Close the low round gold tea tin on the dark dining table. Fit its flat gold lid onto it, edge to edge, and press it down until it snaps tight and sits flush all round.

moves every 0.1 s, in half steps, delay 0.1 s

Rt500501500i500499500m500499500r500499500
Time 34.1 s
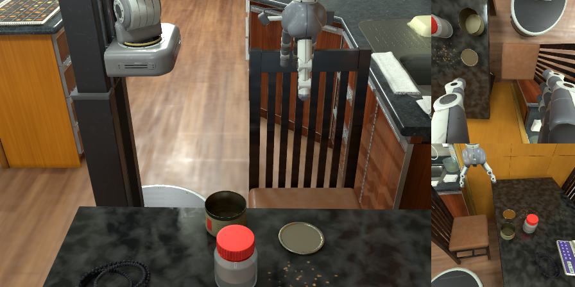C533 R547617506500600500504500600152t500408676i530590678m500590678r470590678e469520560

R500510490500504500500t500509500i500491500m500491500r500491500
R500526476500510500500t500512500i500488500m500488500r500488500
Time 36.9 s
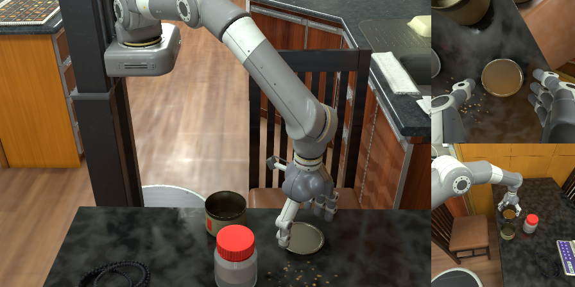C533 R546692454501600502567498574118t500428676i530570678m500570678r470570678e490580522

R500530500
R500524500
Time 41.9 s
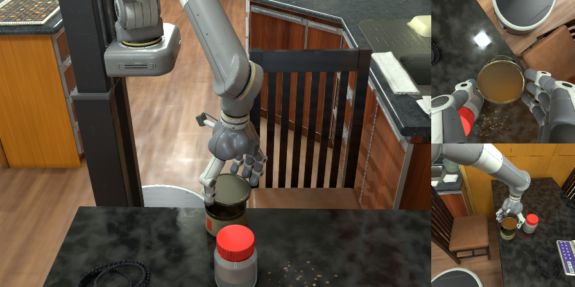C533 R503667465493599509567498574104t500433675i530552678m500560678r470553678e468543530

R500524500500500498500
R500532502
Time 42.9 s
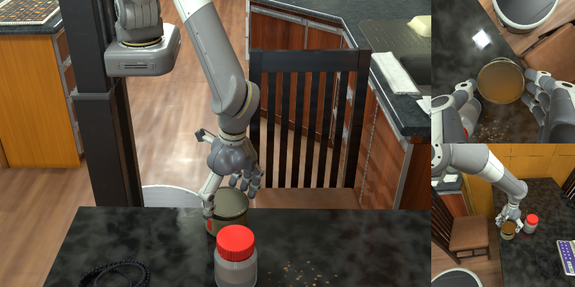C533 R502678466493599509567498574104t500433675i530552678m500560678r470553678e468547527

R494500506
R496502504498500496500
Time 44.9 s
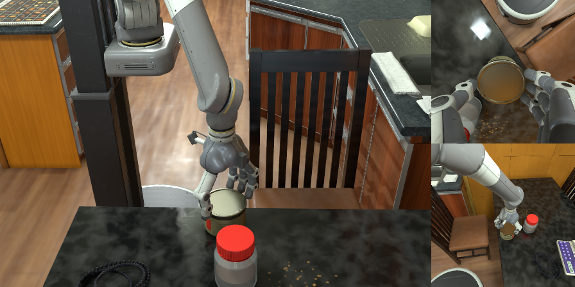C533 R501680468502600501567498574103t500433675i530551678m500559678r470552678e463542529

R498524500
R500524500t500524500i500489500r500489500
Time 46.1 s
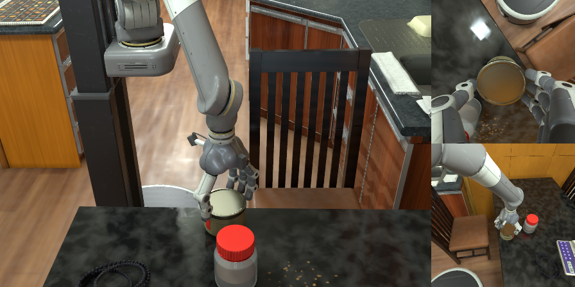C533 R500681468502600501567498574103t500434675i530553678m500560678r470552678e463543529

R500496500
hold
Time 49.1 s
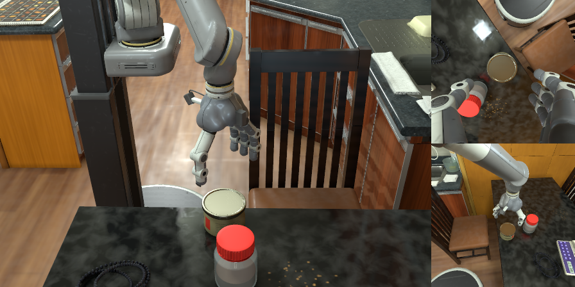C533 R500653468502600501567498574122t500426676i530571678m500572678r470571679e459530539

hold
hold
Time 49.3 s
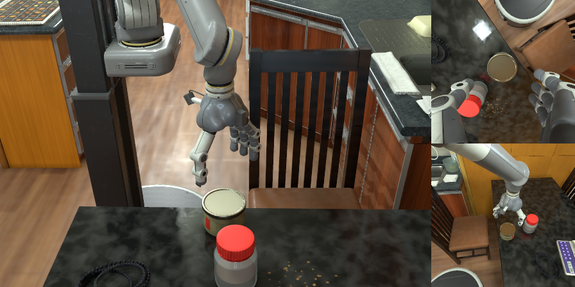C533 R500653468502600501567498574122t500426676i530571678m500572678r470571679e459530539

hold
hold
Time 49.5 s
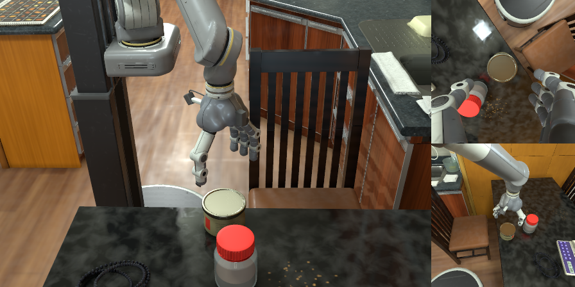C533 R500654468502600501567498574122t500426676i530571678m500572678r470571679e459530539

hold
hold
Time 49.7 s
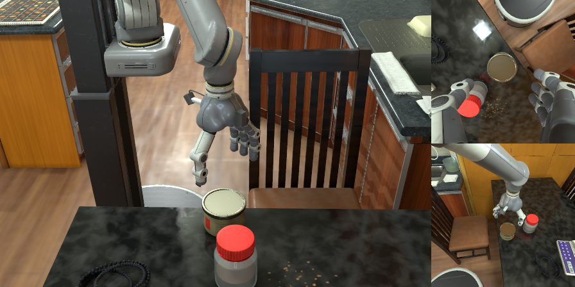C533 R500654468502600501567498574122t500426676i530571678m500572678r470571679e459530539

hold
hold
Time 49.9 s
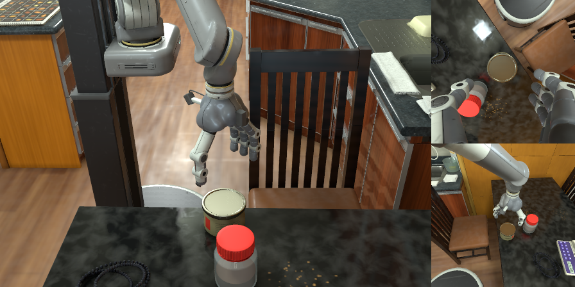C533 R500654468502600501567498574122t500426676i530571678m500572678r470571679e459530539

done
